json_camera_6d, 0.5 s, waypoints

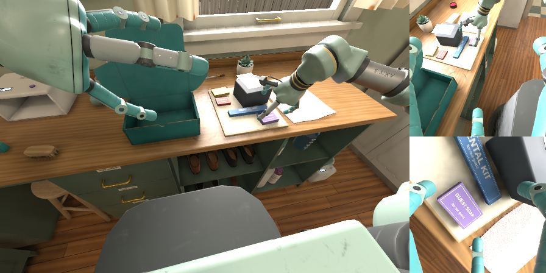R 250 -113 584, -12 28 95, 70 -66 28, 112, tips 0 -66 147, 55 32 147, -55 32 147. L -63 -97 227, 75 -7 66, 65 24 -72, 142, tips 0 82 147, 71 -41 147, -71 -41 147. Base. Camera 445, 0 -64 -77
{"right": {"position": [0.250, -0.113, 0.584], "rotation": [-0.708, -0.697, 0.110, 0.695, -0.662, 0.280], "gripper": 0.112, "thumb": [0.000, -0.066, 0.147], "index": [0.055, 0.032, 0.147], "middle": [-0.055, 0.032, 0.147]}, "left": {"position": [-0.063, -0.097, 0.227], "rotation": [0.112, -0.968, -0.224, 0.652, 0.241, -0.719], "gripper": 0.142, "thumb": [0.000, 0.082, 0.147], "index": [0.071, -0.041, 0.147], "middle": [-0.071, -0.041, 0.147]}, "base": [0.000, 0.000, 0.000]}

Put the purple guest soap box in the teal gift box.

{"right": {"position": [0.249, -0.105, 0.600], "rotation": [-0.708, -0.698, 0.110, 0.695, -0.662, 0.280], "gripper": 0.087, "thumb": [0.000, -0.058, 0.147], "index": [0.044, 0.025, 0.147], "middle": [-0.044, 0.025, 0.147]}, "left": {"position": [-0.063, -0.097, 0.227], "rotation": [0.112, -0.968, -0.224, 0.652, 0.242, -0.718], "gripper": 0.142, "thumb": [0.000, 0.082, 0.147], "index": [0.071, -0.041, 0.147], "middle": [-0.071, -0.041, 0.147]}, "base": [0.000, 0.000, 0.000]}
